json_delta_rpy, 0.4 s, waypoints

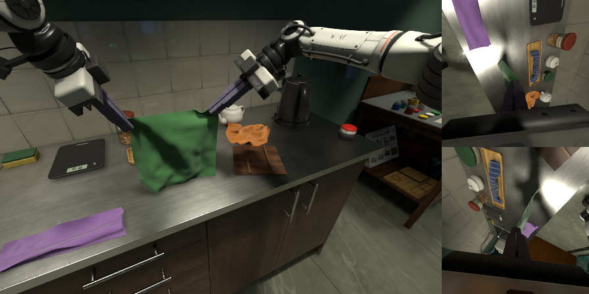R 626 -239 1158, 26 71 -66, -93 0 -37, 2. L 625 -13 1161, 35 -34 -87, 93 1 37, 2. Base. Head -25 33. Camera 151 -38 1372, 76 -35 -55, -42 -91 0

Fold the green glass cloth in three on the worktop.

{"right": {"position": {"x": -37.2, "y": -0.1, "z": -18.8}, "rotation": {"roll": -0.1, "pitch": 4.1, "yaw": 0.3}, "grip": 0.03}, "left": {"position": {"x": -37.2, "y": 1.0, "z": -18.8}, "rotation": {"roll": 0.0, "pitch": 3.8, "yaw": -0.3}, "grip": 0.03}}
